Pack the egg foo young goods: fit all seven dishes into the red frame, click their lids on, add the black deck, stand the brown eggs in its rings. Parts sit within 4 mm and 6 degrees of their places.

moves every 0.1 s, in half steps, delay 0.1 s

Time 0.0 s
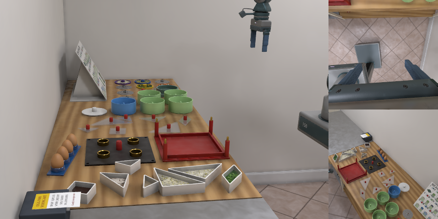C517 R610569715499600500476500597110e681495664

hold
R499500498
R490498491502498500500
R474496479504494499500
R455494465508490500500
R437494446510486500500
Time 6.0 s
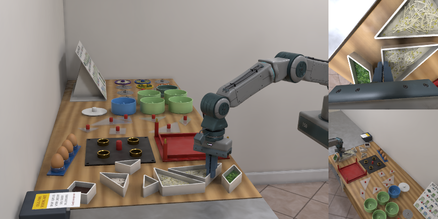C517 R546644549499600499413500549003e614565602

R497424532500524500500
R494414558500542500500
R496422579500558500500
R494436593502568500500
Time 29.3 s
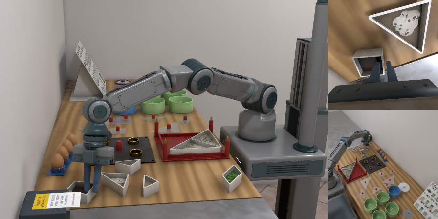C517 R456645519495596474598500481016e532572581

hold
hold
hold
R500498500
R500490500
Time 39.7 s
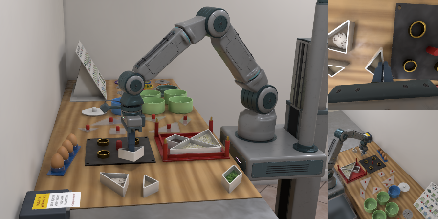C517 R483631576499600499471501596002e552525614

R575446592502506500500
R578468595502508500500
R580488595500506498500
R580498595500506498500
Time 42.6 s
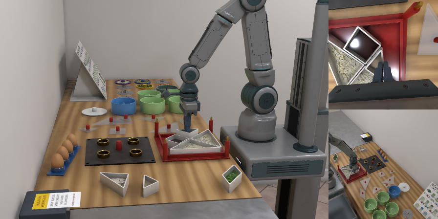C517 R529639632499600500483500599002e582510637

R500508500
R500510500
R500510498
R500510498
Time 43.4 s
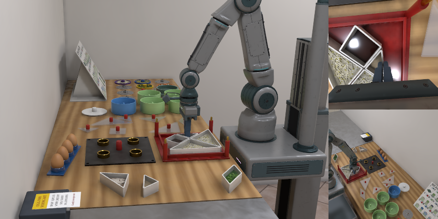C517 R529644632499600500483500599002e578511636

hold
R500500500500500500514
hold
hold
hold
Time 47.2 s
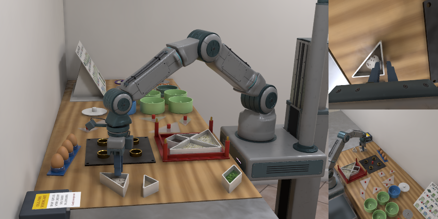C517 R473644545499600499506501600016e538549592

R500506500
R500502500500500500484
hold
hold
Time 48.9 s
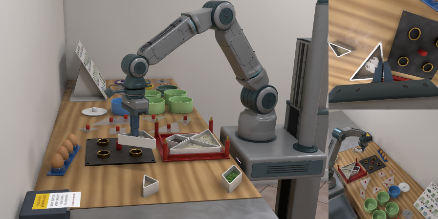C517 R485621580499600499439500580003e554523619

R543498615500432500500
R543500613502432500500
R543500615502432500500
R541500614500432498500
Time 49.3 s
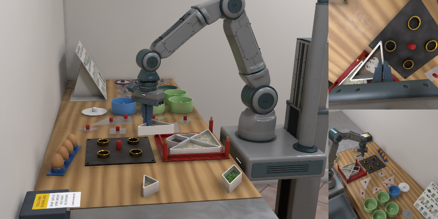C517 R494621605499600500408499539003e565515632

R541502612500432498500
R539518606500436500500
R534534592500446500500
R524548565500462498500
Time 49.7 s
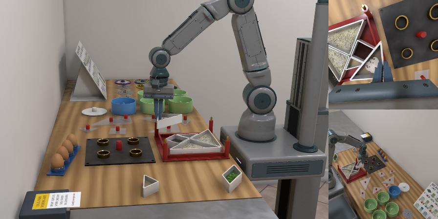C517 R503625628499600499400499494003e572513640

R512552536502478499500
R505540514502490500500
R501522504
R502508500
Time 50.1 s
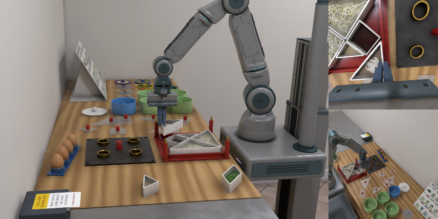C517 R504634633499600500401499483003e568514641

hold
R500500500
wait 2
R500500500
R500504498
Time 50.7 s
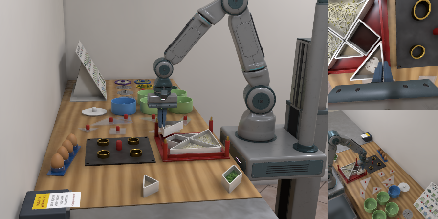C517 R504634633499600500401499483003e567514641

R500508498
R500508500
R500508500
R500508500
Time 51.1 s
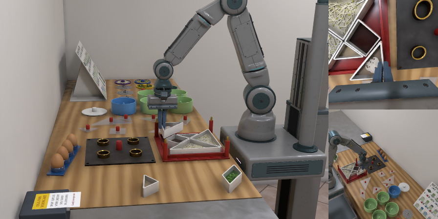C517 R504636633499600500401499483003e566515641

R500510500
R502510499
R502510499
R502510499
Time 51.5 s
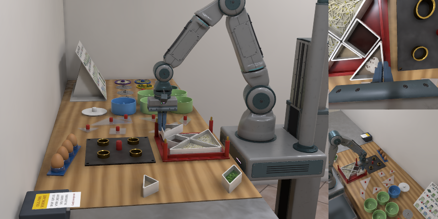C517 R504638632499600500401499483003e564515641

R502510500
R502508500
R500508500
R500510500
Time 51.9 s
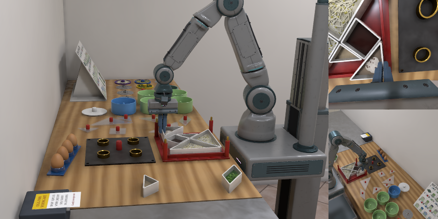C517 R505640632499600500401499483003e563516641

R500510500
R500508500
R500508500
R500508500
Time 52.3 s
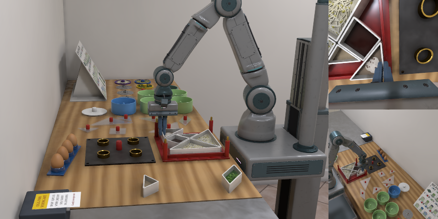C517 R505643632499600500401499483003e561517641

R500506500
hold
hold
R500500500500500500513
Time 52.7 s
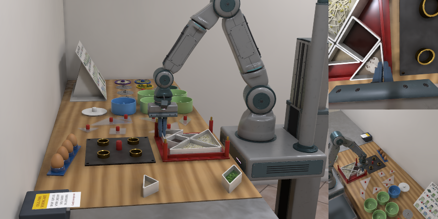C517 R505644632499600500401499483003e560517641

hold
hold
hold
R500496500
R500486500
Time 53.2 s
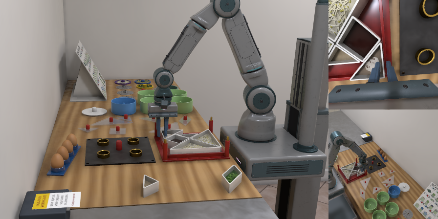C517 R505643632499600500401499483016e561517641

R499466498
R498442491
R497438470
R493454443500502500500
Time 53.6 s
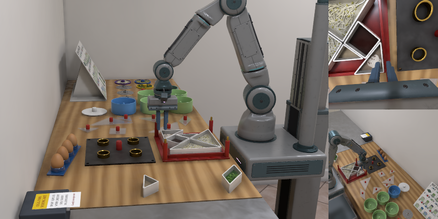C517 R504633629499600500401499483016e568514640

R489476415500504498500
R488490394500504498500
R487498382500504500500
R485500379500504500500
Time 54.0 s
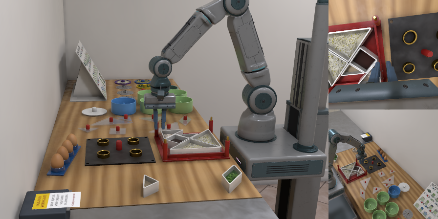C517 R502629607499600500401499486016e565515634

R487502380500506500500
R487500382
R487500382498504500500
R485500379498506500500
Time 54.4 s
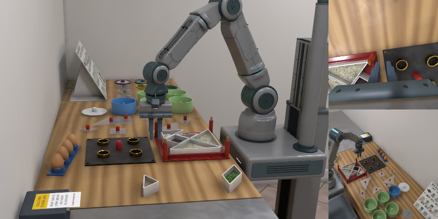C517 R499629581500600500401500490016e557520624

R485500379
R485500379500504502500e472536434
R485504381500506502500e473542430
R487514380e472550428
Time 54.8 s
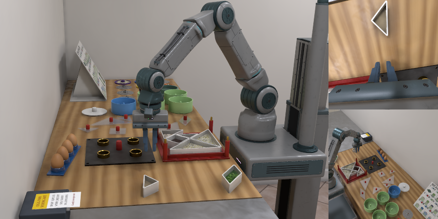C517 R496630555500600500400500494016e550529610

R487526390498504500500
R489538407
R492538437498502501500
R496526466
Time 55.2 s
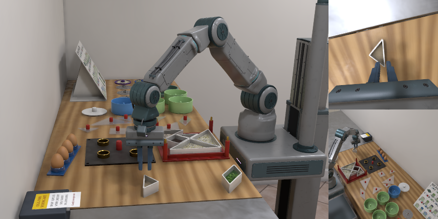C517 R494637534500600500400500496016e544540596

R499512487
R499504498
R500502502500500500500
R500500502
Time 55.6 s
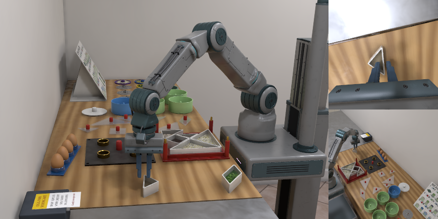C517 R493638533500600499400500496016e543542595

hold
R500504500
R500512502
R500520502
R500526502
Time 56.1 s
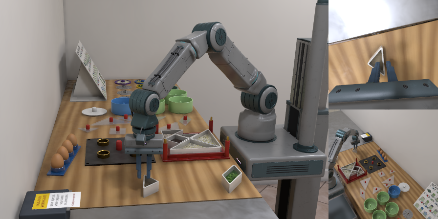C517 R493640533500600499400500496016e543543595

R500526500
R500520500
R502510499
hold
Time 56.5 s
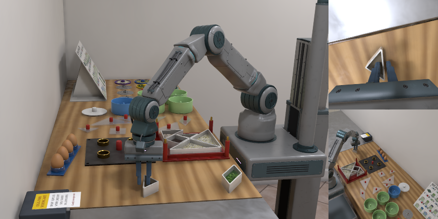C517 R493645533500600499400500496016e542544594

R500500500500500500484
hold
R498500501
hold
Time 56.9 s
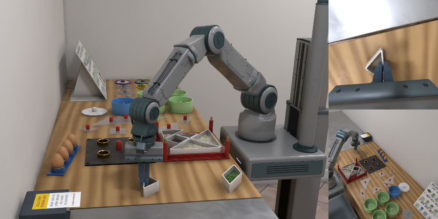C517 R493645533500600499400500496002e542544594

R500496500
R500490500
R503472507
R504448517
R509428541
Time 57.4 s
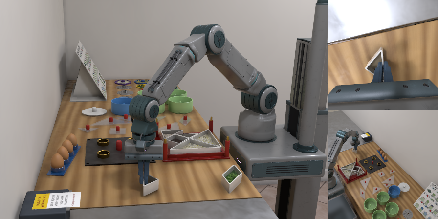C517 R494641534500600499400499496002e544541596

R516422570500496500500
R523424596500494500500
R525434611500494498500
R525456619502494499500
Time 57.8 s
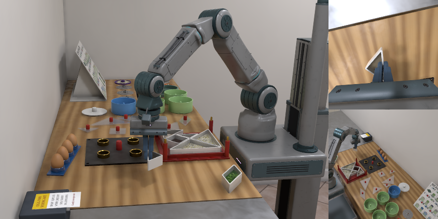C517 R497625550499600499400499493002e553526611

R527478619502492499500
R527492619500492498500
R527498619500494498500
R528500618500494500500
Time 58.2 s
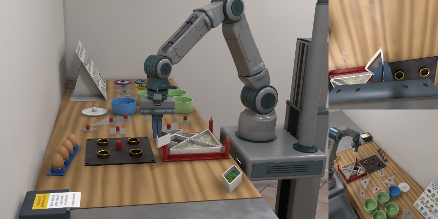C517 R503621576499600499401499488002e564517625

R527500613500494500500
R524504598502494500500
R517514574
R510532544500498498500
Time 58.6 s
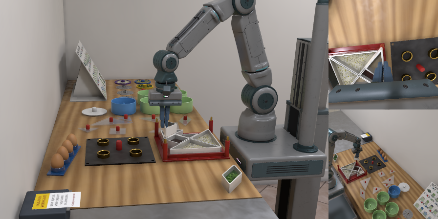C517 R508622599499600499401499484002e573513633

R504554519500498498500
R501558506
R500542502
R502522500
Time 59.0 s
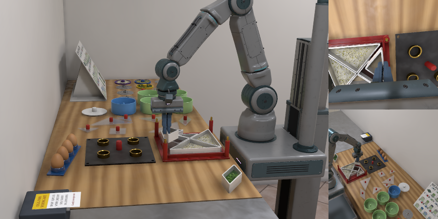C517 R509632603500600500401500483002e567515632

hold
R500500500
hold
hold
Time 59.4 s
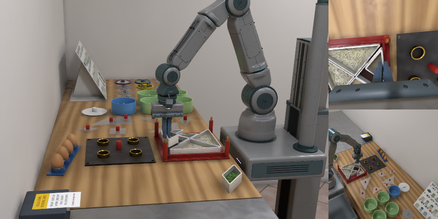C517 R509634603500600500401499483002e567515632

R500500500
R498504500
R498506500500502500500
R500508500
R502510500
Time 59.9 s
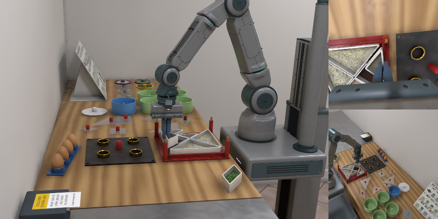C517 R509635603500600500401499484002e566515632

R500510500
R500508500
R502508500
R504510501
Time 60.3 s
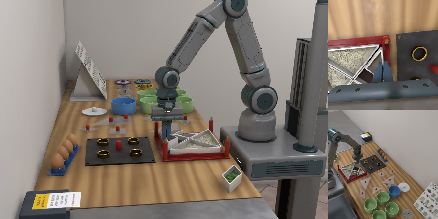C517 R509637603499600500401499484002e564516631

R502510500
R502510500
R502510500
R502510500
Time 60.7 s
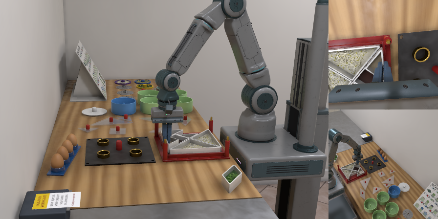C517 R510640603500600500401500484002e563516631

R500508500
R500508500
R500510500
R500510500
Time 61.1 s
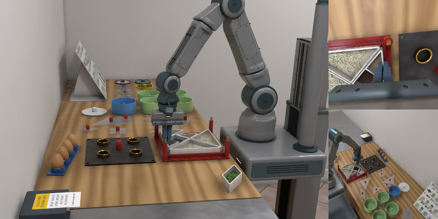C517 R510642603500600500401499484002e561517631

R498510500
hold
R500502500
hold
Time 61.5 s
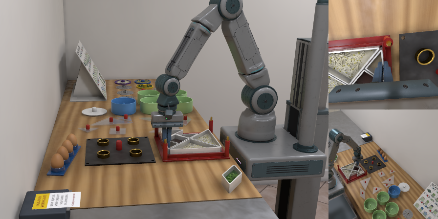C517 R509643603499600500401499484002e560518630

hold
hold
R500500500500500500514
hold
hold
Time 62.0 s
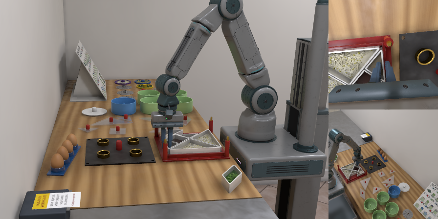C517 R509643603499600500401499484016e560518630

hold
R500496502
R500490502
R500474498
R503456495
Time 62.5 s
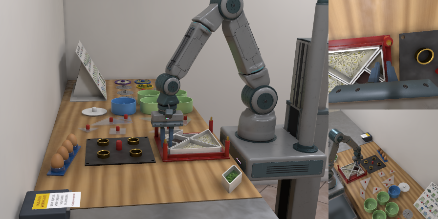C517 R510642603500600500401499484016e562517631

R516452485502506500500
R533460467502514500500
R550474446504522501500
R566488427506528499500
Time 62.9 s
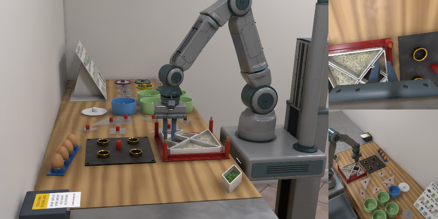C517 R514633598499600501400499491016e571514630

R577498418506532499500
R579500416506534499500
R579500416507536497500
R579500416507536497500
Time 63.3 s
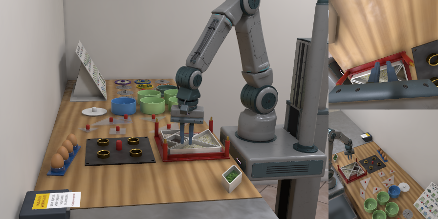C517 R531632580500600506401499515016e575513623

R580500414507534497500
R582500415505534497500
R574508421505532497500
R565522433505528497500
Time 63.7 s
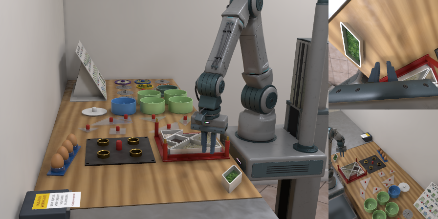C517 R549632561504599510408500540016e575516613

R546530451502520499500
R525528471500512498500
R511520488
hold
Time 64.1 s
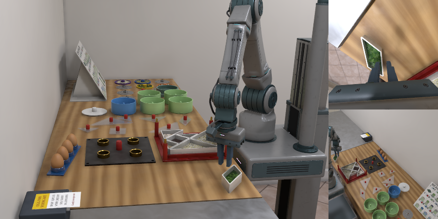C517 R558638552507599512414500552016e573519606

hold
hold
hold
R500508500
